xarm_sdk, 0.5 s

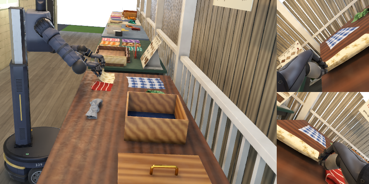R 455 -86 60, 40 -12 -91, 87 -26 42, 0, tips 15 37 125, 24 50 126, 6 51 126, -10 43 56, -22 42 51. L 526 145 61, 40 -12 -91, -87 26 -41, 0, tips 15 -35 126, 24 -49 125, 8 -49 126, -10 -43 56, -22 -42 51. Base. Camera 71 -2181 686, 30 89 -33, 95 -30 8
right.set_servo_cartesian([455.4, -85.5, 59.9, 155.3, -0.3, 73.3])
right.set_gripper_position(0)
right.move_thumb(14.6, 37.2, 125.4)
right.move_index(23.8, 50.4, 125.8)
right.move_middle(5.5, 51.0, 126.4)
right.move_ring(-9.7, 43.0, 55.8)
right.move_little(-22.0, 41.9, 50.8)
left.set_servo_cartesian([525.8, 145.5, 60.7, -155.5, -0.1, -106.9])
left.set_gripper_position(0)
left.move_thumb(14.9, -35.3, 125.5)
left.move_index(23.8, -48.6, 125.2)
left.move_middle(8.2, -48.7, 125.9)
left.move_ring(-10.1, -42.8, 55.9)
left.move_little(-22.0, -41.9, 51.1)
base.move(0.0, 0.0, 0.0)

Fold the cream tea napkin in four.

right.set_servo_cartesian([421.6, -75.2, 32.3, 150.9, -0.2, 73.4])
right.move_thumb(17.0, 58.4, 117.6)
right.move_index(20.9, 40.5, 121.8)
right.move_middle(5.8, 41.2, 121.1)
right.move_ring(-9.8, 43.2, 55.6)
right.move_little(-21.6, 41.9, 50.8)
left.set_servo_cartesian([492.5, 156.0, 33.3, -151.3, 0.1, -107.0])
left.move_thumb(17.4, -58.4, 117.3)
left.move_index(21.2, -40.2, 121.7)
left.move_middle(5.0, -39.5, 121.2)
left.move_ring(-10.7, -42.3, 56.5)
left.move_little(-21.6, -41.9, 51.1)
